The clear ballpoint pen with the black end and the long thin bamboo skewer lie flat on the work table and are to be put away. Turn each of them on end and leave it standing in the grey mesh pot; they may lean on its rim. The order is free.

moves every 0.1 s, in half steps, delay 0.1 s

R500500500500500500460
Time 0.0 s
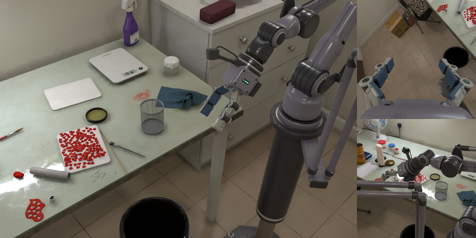C542 R524650415444571458484541590106

R494504513501504497460
R485512530504508494460
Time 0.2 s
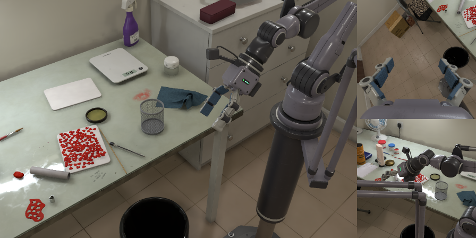C542 R524650416444572459485540590093

R468532549509512490460
R450558563515518487460
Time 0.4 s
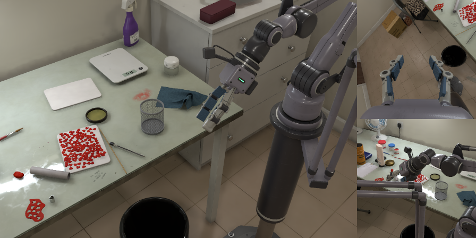C542 R520653421445575463490538592066

R441576570516522486460
R439584571516524486463
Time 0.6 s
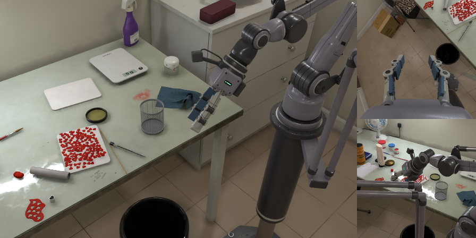C542 R514662428447580472499533594042

R441586568517522488500
R440586567515522489500
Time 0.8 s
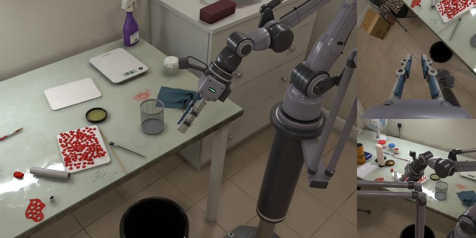C542 R507671436448584481509527596025

R441586564515522489500
R441588564515522489500
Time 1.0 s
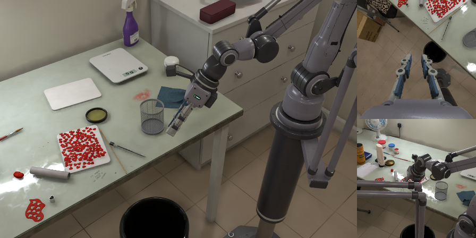C542 R501680443451586489517522596025

R443590561516522490500
R442592560516522490500
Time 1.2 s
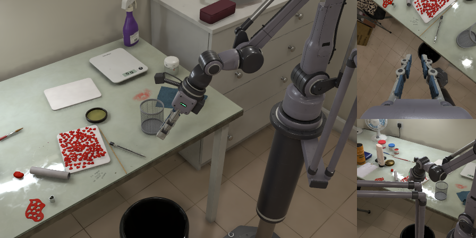C542 R494690449453588498526516595025

R444592559516520490500
R445594556516520492500
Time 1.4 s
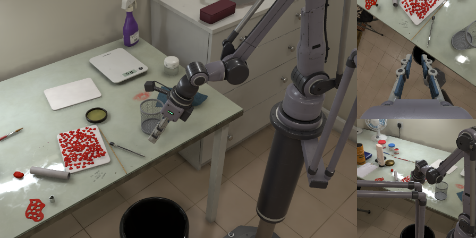C542 R488701456456590506533510594025

R453588548513518494500
R458580539511514494500
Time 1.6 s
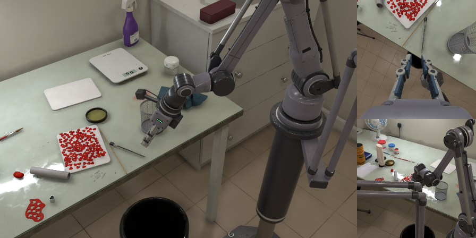C542 R483711461459590513540505592025

R472564529507508496500
R480548517506504498500
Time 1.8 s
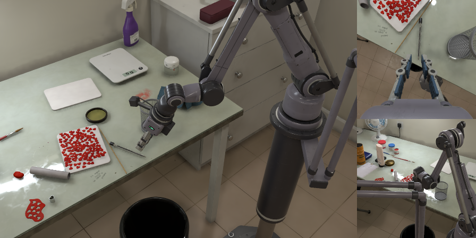C542 R479718464461590517543501590025

R490530508
R496512501500502500500
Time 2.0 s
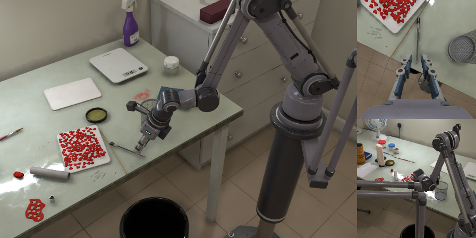C542 R478722465461590519544500590025

hold
hold
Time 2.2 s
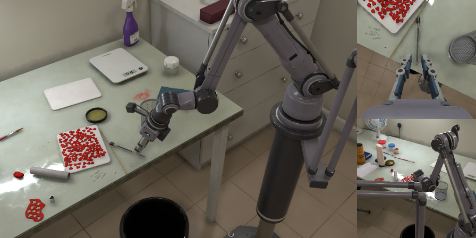C542 R478722465461590519544501590025

R500500500
hold
R498502501
R496506501
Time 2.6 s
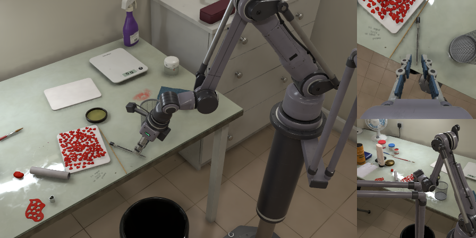C542 R478722466461590519544501590025

R495508504
R495508504
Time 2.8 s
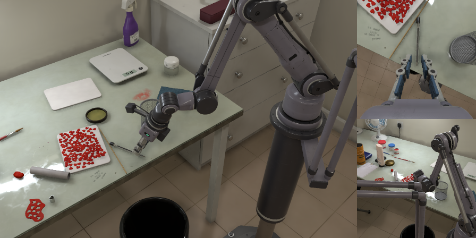C542 R477723466461590519544501590025

R496510501
R496510501
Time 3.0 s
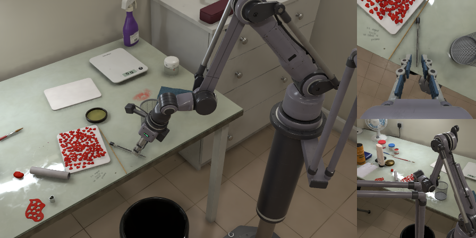C542 R477724466461590519544501590025

R496510501
R497510503
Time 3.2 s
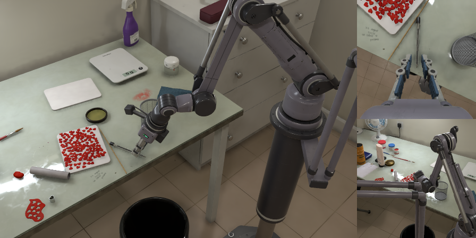C542 R476725466461590519544501590025

R498510501
R498510501
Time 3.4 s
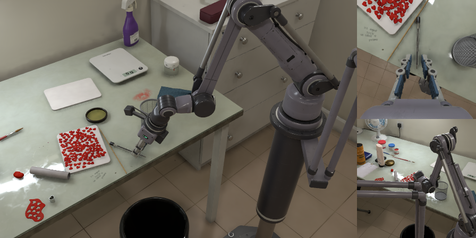C542 R476726466461590519544501590025

R500510500
R500510500
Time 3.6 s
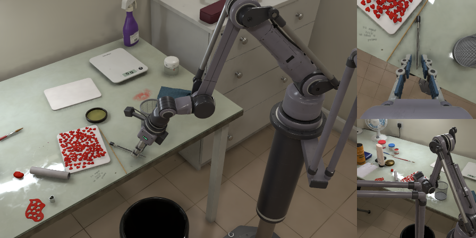C542 R476727466461590519544501590025

R500512500
R500512500
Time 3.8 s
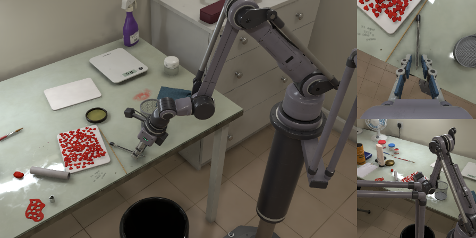C542 R476729466461590519544501590025

R500500500
hold
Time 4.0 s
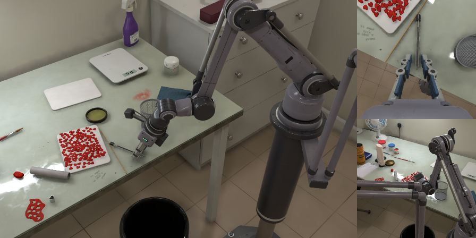C542 R476728466461590519544500590025

hold
hold
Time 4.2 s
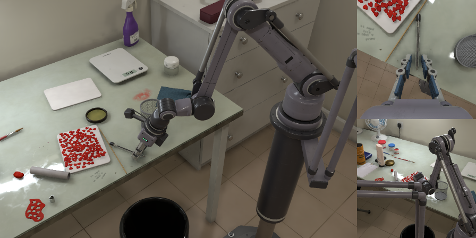C542 R476729466461590519544500590025

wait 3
R500502500
hold
R500504500
hold
hold
R500504500500500500490
R500504500499500498490
R500504500499500498490
hold
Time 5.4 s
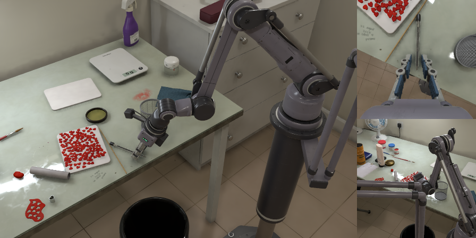C542 R476729466462590519544500590025

hold
hold
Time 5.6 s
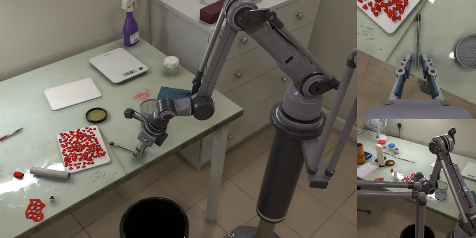C542 R476729466462590519544500590020

R498502501500500500485
hold
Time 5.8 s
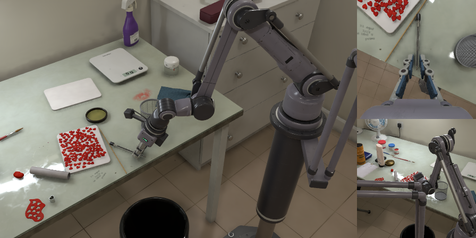C542 R476729466462590519544500590012

hold
R500502500
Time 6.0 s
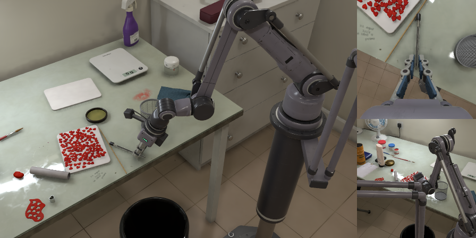C542 R476729466462591519544500590009

hold
hold
R501476504499504503500
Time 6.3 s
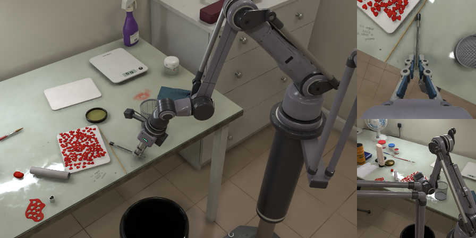C542 R476729466462590519544500590009

R501448508493510504500
R502424518482524510500
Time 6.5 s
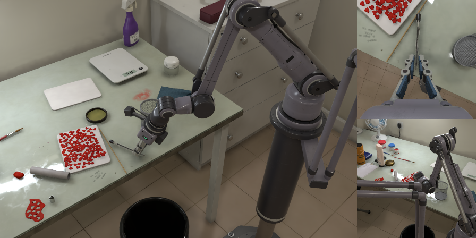C542 R476723467461590518547503588009

R503412528472540516500
R503416533464550518500
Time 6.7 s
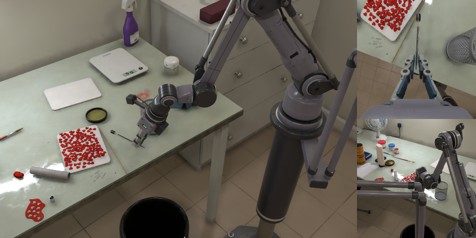C542 R476714470459590514559514580009

R503424533458554518500
R502432531457556517500
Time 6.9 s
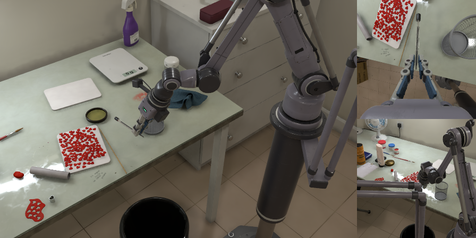C542 R477706474456589509572529563009

R502438531456556515500
R502442531454556513500
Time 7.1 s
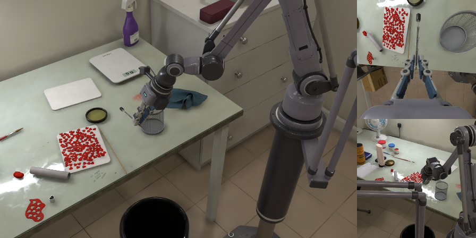C542 R477699477453588504581542542009

R503446533451554512500
R503450533453554510500
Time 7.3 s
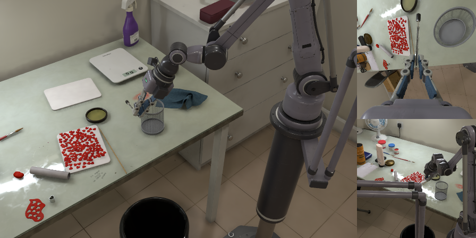C542 R477693481449586498585550516009

R502452531452554508500
R502454531449552506500
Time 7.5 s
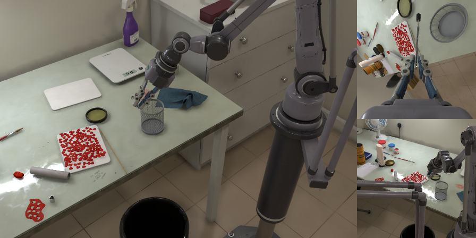C542 R478688484446584493584553489009

R502458531449550505500
R502462531448550501500
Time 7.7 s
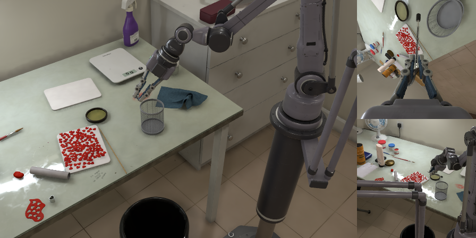C542 R478682488442581486577548458009

R504466530447550499500
R504472530446548497500
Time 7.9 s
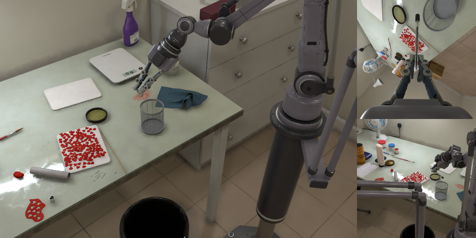C542 R478679491441579482570539441008

R502476531446546497500
R501484527452540495500
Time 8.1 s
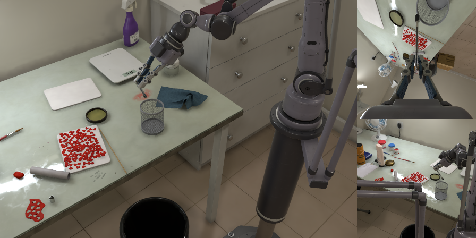C542 R479676494438575477558524423008

R501492523458534495500
R501500516469526496500
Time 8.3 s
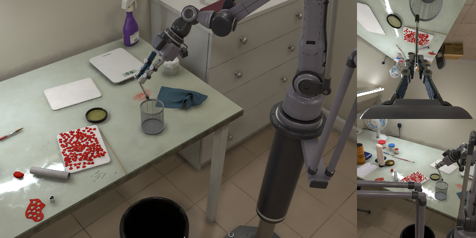C542 R479675497437573474548510413008

R502504512478518497500
R502504506489508497500
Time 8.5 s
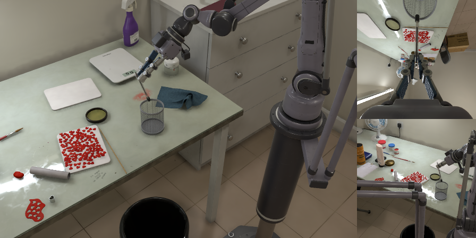C542 R479676498436571472542502409008

R501502502
R500500500
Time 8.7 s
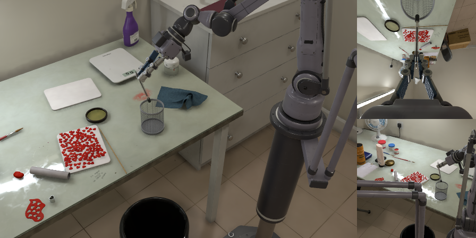C542 R479676498436571471541500409008

hold
hold
R505524503
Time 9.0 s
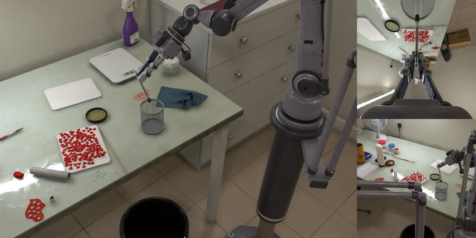C542 R479676498436571471541500409008

R513550506
R515566508
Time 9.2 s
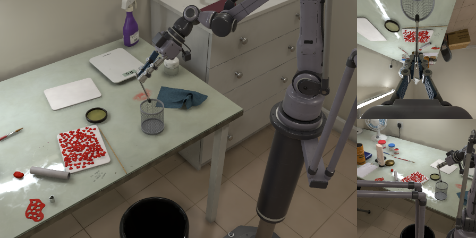C542 R480679499436571471541500409008

R515572508
R513568508
